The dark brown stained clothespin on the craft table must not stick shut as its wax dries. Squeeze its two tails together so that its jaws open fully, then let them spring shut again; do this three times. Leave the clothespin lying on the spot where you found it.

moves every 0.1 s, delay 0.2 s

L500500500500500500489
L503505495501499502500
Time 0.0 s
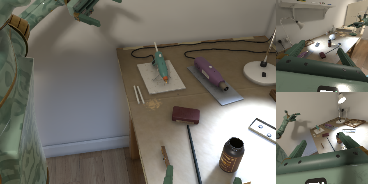C540 R532614325515514598598507484110e469630231 L480601466584507446447531421110e381634463

L507513487501499505478
L512522479502498510500
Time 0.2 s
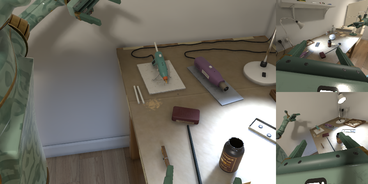C540 R532614325515514598598507484110e469631231 L481602465584508447447531421099e381634463

L517530472504497513479
L519535467504496515500
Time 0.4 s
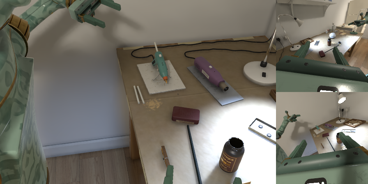C540 R532614325515514598598507484110e469631231 L484606461584514448446528421078e380633463

L519536466504496516480
L519535467504496516500
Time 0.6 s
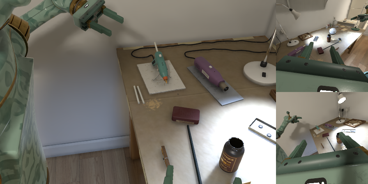C540 R532614325515514598598507484110e469631231 L488614453583525451446525420057e378631464

L519536467505496515479
L519536466505496515500
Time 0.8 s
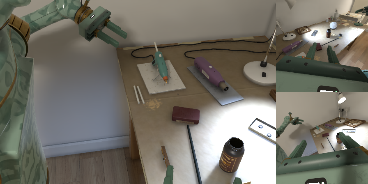C540 R532614325515514598598507484110e469631231 L492621446581536454445521419036e380627468

L519536466504497516485
L516531471503497514500
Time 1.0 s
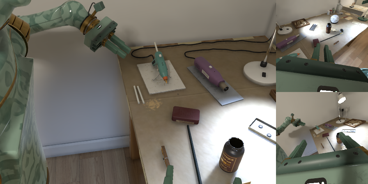C540 R532614325515514598598507484110e469631231 L496629439578546458445518418015e384622473

L513524477503497511500
R499499500 L511519480503497509500e541461524
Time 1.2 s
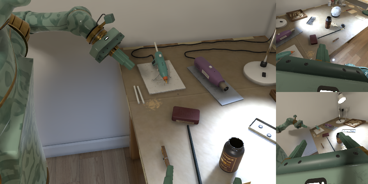C540 R532614325515514598598507484110e469630231 L500636432573555461445514417000e393616480

L511518483503497508500e552432524
L510516489503497507500
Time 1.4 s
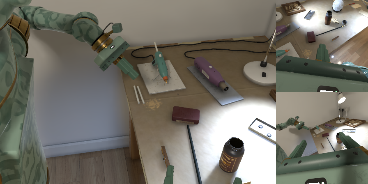C540 R532614325515514598598507484110e469630231 L503641428570561463446512416000e401608485

L507514490502498507500e558422504
L505513486501500506500e548459496
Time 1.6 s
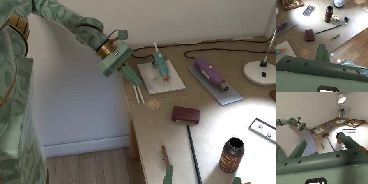C540 R532614325515514598598507484110e469630231 L505644426568565466448511415000e414589489

L506512486501499505500
L507512489502499505500
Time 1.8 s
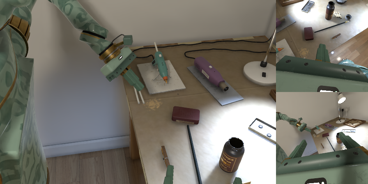C540 R532614325515514598598507484110e469630231 L506647422565569467447509415000e425579488

L509516486502498508500
L514524477503497511500
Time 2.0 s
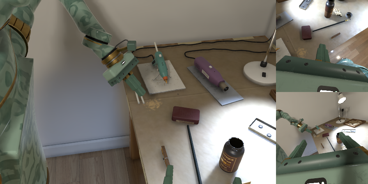C540 R532614325515514598598507484110e469630231 L507650420562572468448508415000e433577487

L517530471503497513500
L516529471503497513500
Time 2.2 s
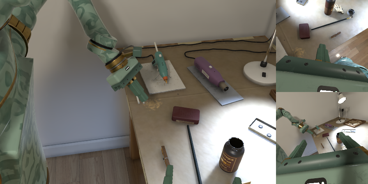C540 R532613325515514598598507484110e469630231 L510655415557577471449505414000e446574483

L513524477503497511500
L510518483503498508500
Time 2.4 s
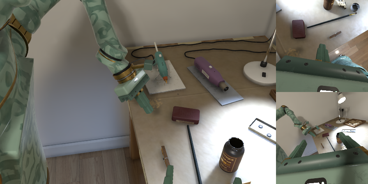C540 R532614325515514598598507484110e469630231 L514662409549583474450502413000e460574475

L507512489502498505500
L504506494501499503500
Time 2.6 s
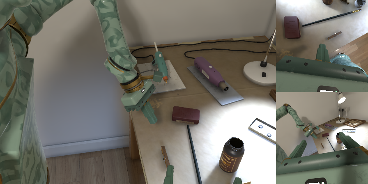C540 R532614325515514598598507484110e469630231 L516666405544587477452501412000e468574469

L502502497
hold
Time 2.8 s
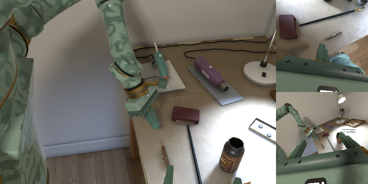C540 R532614325515514598598507484110e469630231 L517668403542588478453500412000e471574467

hold
hold
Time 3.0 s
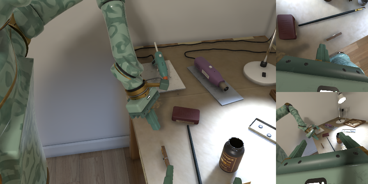C540 R532614325515514598598507484110e469630231 L518668403542588478453500412000e472574466

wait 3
L499499501
hold
hold
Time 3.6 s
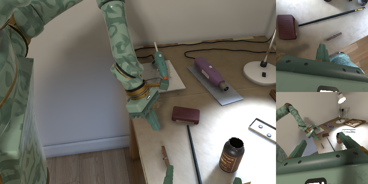C540 R532614325515514598598507484110e469631231 L517668403542588478453500412000e471574467

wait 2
R499498500 L499499500
Re503504498 L499498499e500499500
Re506507497 Le500501501
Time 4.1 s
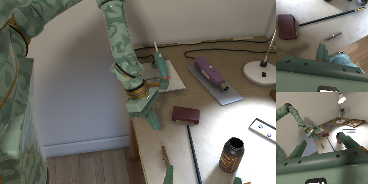C540 R532614325515514598598507484110e469630231 L517668403542588478453500412000e471574467

Re507509497 Le499503503
Re508509497 L501498500e498503503
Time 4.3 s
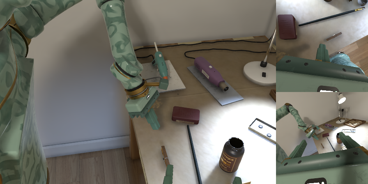C540 R531614325515515598598507484110e470632230 L517668403542588478453500412000e471575467

R499498499e509510496 Le498504503
Re509511496 Le498505504
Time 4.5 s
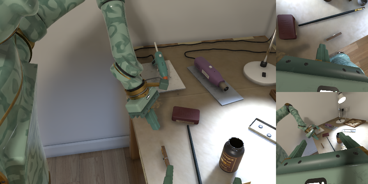C540 R532613325515515598598507484110e472634230 L517668403542588478453500412000e471575468

Re510511497 Le497506504
Re510511498 Le497506504
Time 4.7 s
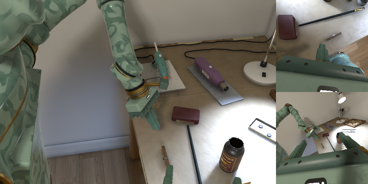C540 R532613325515515598598507484110e474636229 L517668403542588478453501412000e471577469

Re509511498 Le498506503
R500500500e508509498 L500500500e498505502
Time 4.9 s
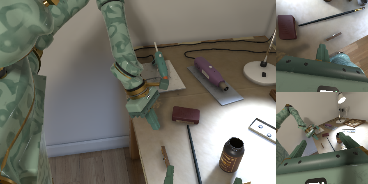C540 R532613325515515598598507484110e476639228 L517668403542588478453501412000e470578470

Re506507498 Le498504502
Re504505499 L500500500e499504501
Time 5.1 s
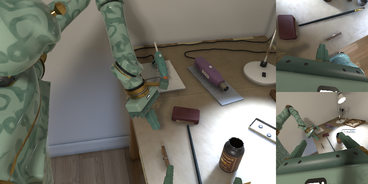C540 R532613325515515598598507484110e478640228 L517668403542588478453501412000e470579470

R499500500 L500500499
hold
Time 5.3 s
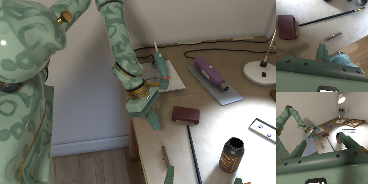C540 R532613325515515598598507484110e479641227 L517668403542588478453501412000e469580470

hold
hold
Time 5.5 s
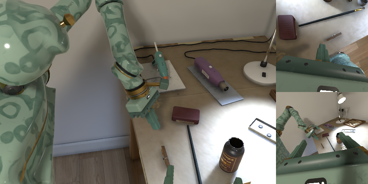C540 R532613325515514598598507484110e479642227 L517668403542588478453501412000e469580470

L506505493e510509497
L512509485e520518493
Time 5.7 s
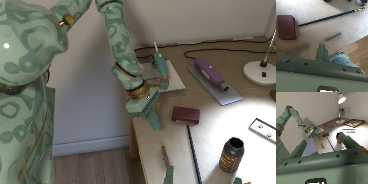C540 R532614325515514598598507484110e478642227 L517668403542588478453501412000e469580470

Re500500499 L515512480e524522491
L515511479499500500500e523518488
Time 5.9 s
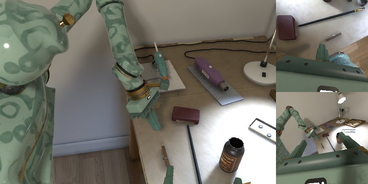C540 R532614325515514598598507484110e479642227 L519670401542588478453501412000e474584469

L511511484e518515490
L507510490
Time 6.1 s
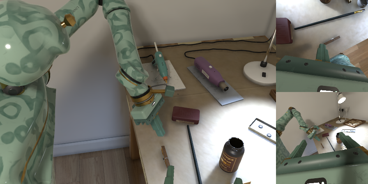C540 R532614325515514598598507484110e479642227 L522672396542588478453501412000e479588466

L503511496
L500510499
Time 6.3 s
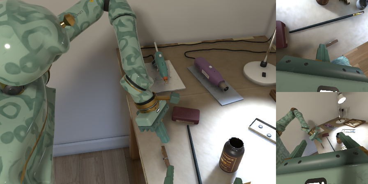C540 R532614325515514598598507484110e479642227 L525674393541588478453500412000e482590465

R499499500 L499512501
L499514501
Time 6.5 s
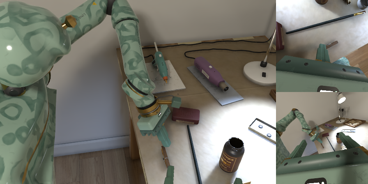C540 R532614325515514598598507484110e479642227 L525677393542588478453500412000e483592464

L499515500
L499516500
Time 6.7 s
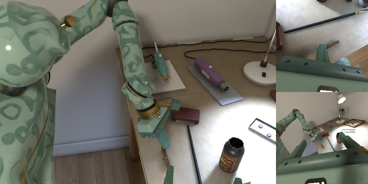C540 R532613325515514598598507484110e479642227 L525679393542588477453500412000e483594464

L499513501
hold
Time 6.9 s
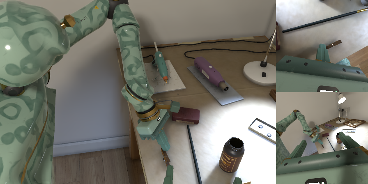C540 R532613325515514598598507484110e479642227 L525681393542588477453500412000e484595464

hold
hold
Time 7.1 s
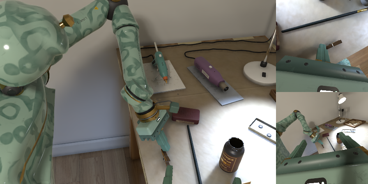C540 R531613325515514598598507484110e479642227 L525681393543587477452500412000e483595465

L500508501
L500504501
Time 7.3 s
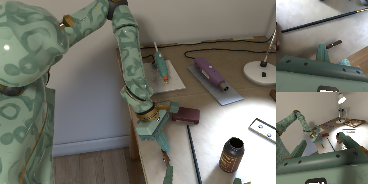C540 R531614325515514598598507484110e479642227 L525681393543587476452500412000e483595465

L500500501
L500496501
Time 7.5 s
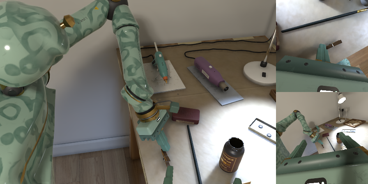C540 R532614325515514598598507484110e479642227 L525681393542588477453499412000e483595464

L500495500
L500495500
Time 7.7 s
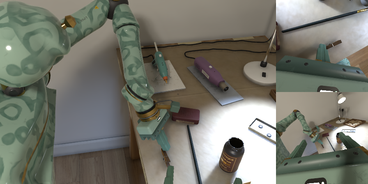C540 R532614325515514598598507484110e479642227 L525679393542588477453500412000e483594464

L500493500
L500492499
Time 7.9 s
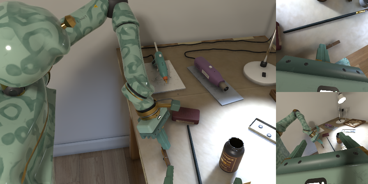C540 R532614325515514598598507484110e479642227 L525678393542588477453500412000e483593464

L500496499
L499503500
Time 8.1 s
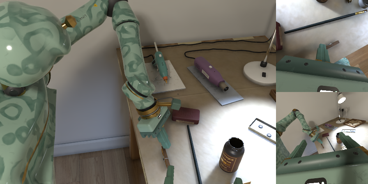C540 R532614325515514598598507484110e479642227 L525677393542588477453500412000e483591464

L499509501
L500512500
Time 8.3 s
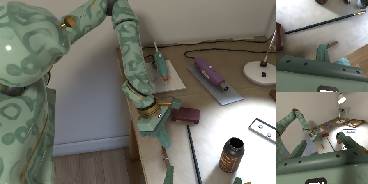C540 R532614325515514598598507484110e479642227 L525677392542588477453500412000e483592464

L500515500
L500518500
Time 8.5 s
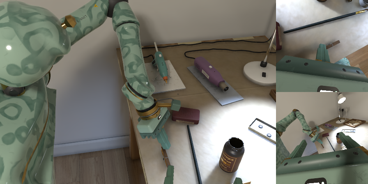C540 R532613325515514598598507484110e479642227 L525679393542588477453500412000e483593464

L500515500
hold
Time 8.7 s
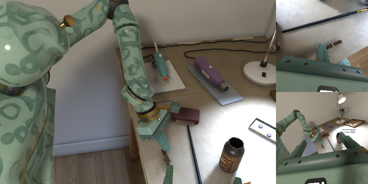C540 R531613325515514598598507484110e479642227 L525681392542588477452500412000e484595464

hold
hold
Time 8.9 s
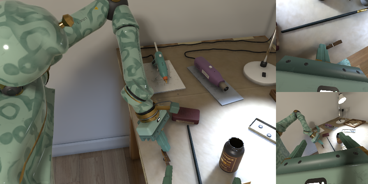C540 R531613325515514598598507484110e479642227 L525681392543587477452500412000e484595464

L500509501
L500504501
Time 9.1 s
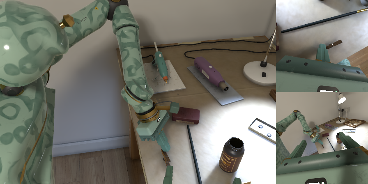C540 R531613325515514598598507484110e479642227 L525681392543587477452500412000e484595464

L500500501
L500496500
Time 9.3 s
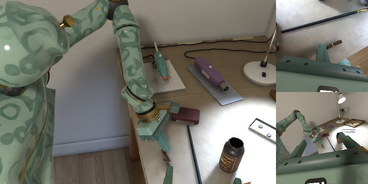C540 R532614325515514598598507484110e479642227 L525681392542588477452499412000e484595464

L500494500
L500495500
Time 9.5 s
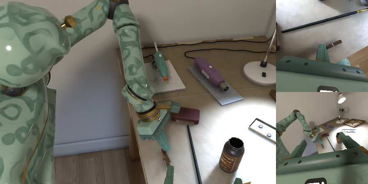C540 R532614325515514598598507484110e479642227 L525679392542588477453500412000e483594464

L500494500
L500492499
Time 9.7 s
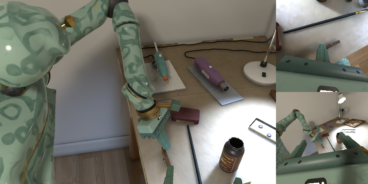C540 R532614325515514598598507484110e479642227 L525678392542588477453500412000e483593464

L500496499
L499503500
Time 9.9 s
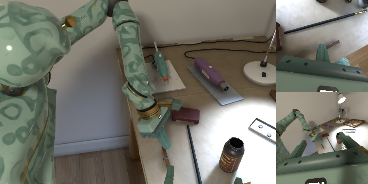C540 R532613325515514598598507484110e479642227 L525677392542588477453500412000e483591464

L499508500
L500512500
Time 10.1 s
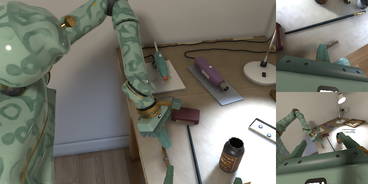C540 R532614325515514598598507484110e479642227 L525677392542588477453500412000e483592464

L500515500
L499519500
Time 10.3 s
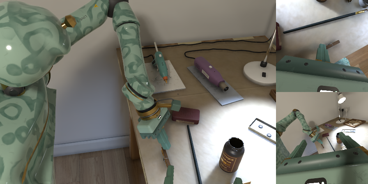C540 R532613325515514598598507484110e479642227 L525679392542588477453500412000e484593464

L500515500
hold
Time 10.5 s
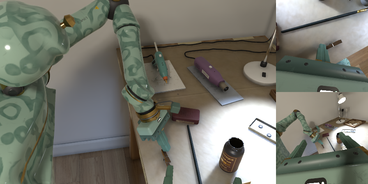C540 R531613325515514598598507484110e479642227 L525681392543587477452500412000e484595464

hold
L500508501
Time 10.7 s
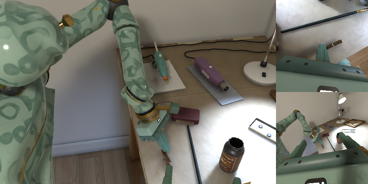C540 R531613325515514598598507484110e479642227 L525681392543587477452500412000e484595464

L500504501
L500500501
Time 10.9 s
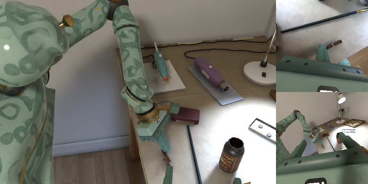C540 R532614325515514598598507484110e479642227 L525681392543587477452500412000e484595464

L500496501
L500494500
